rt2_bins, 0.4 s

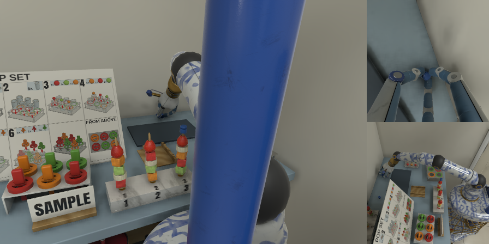R 810 -133 20, 57 9 -82, 56 -77 30, 13, tips 0 -16 147, 10 5 146, -14 9 147. Base. Camera -178 248 438, 82 -41 -40, -43 -90 5

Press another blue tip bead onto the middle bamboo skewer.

0 115 135 167 128 128 130 255 128 127 128 128 128 128 127 128 129 128 128 128
